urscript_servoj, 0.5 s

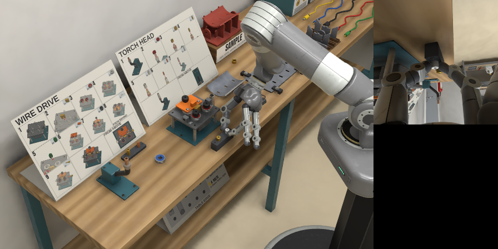R joints 30 55 -47 124 63 91 85, 356 -331 911, 59 26 -76, -31 95 8, 13, tips 0 -21 176, 30 122 160, 0 16 179, -30 124 157. Torso joints 838. Base. Camera 878 988 2221, -20 -71 -68, -96 26 0
servoj([0.5257, 0.9595, -0.8173, 2.1636, 1.1052, 1.5948, 1.4790])
rq_move(233)
set_thumb([0.000, -0.021, 0.176])
set_index([0.030, 0.122, 0.160])
set_middle([0.000, 0.016, 0.179])
set_ring([-0.030, 0.124, 0.157])
set_torso([0.838])
set_base([0.000, 0.000, 0.0000])

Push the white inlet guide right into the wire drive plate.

servoj([0.5223, 0.9463, -0.8263, 2.1662, 1.0937, 1.5960, 1.4871])
rq_move(255)
set_thumb([0.000, -0.006, 0.171])
set_index([0.030, 0.108, 0.170])
set_middle([0.000, -0.006, 0.168])
set_ring([-0.030, 0.109, 0.169])
